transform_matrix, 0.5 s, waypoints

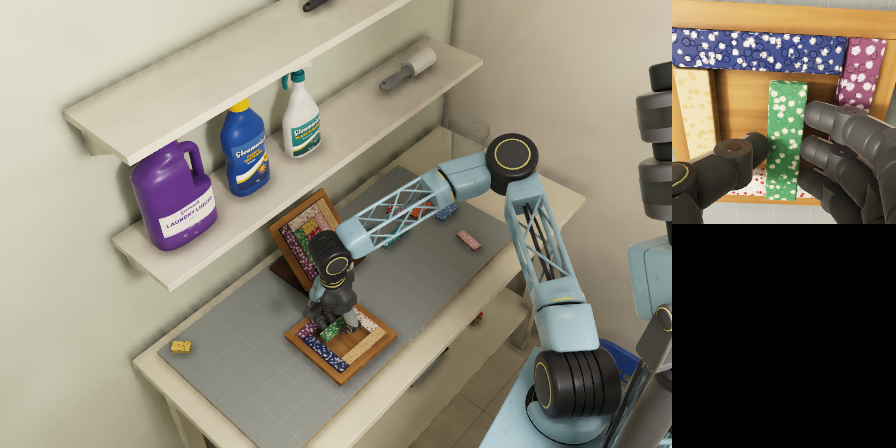R 639 0 73, -2 -6 -100, 98 -20 0, 24, tips 0 -24 174, 30 23 177, 0 23 177, -30 23 177. Base. Camera 25 853 1494, 41 -57 -71, -83 -56 -3
matrix: 0.198 0.980 -0.016 0.639 0.978 -0.198 -0.062 0.000 -0.064 -0.003 -0.998 0.073; gripper: 0.024; thumb: 0.000 -0.024 0.174; index: 0.030 0.023 0.177; middle: 0.000 0.023 0.177; ring: -0.030 0.023 0.177
base: 0.000 0.000 0.000

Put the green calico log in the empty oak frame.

matrix: 0.184 0.983 -0.018 0.639 0.981 -0.185 -0.066 0.003 -0.068 -0.006 -0.998 0.061; gripper: 0.009; thumb: 0.000 -0.012 0.170; index: 0.030 0.017 0.176; middle: 0.000 0.016 0.175; ring: -0.030 0.016 0.175
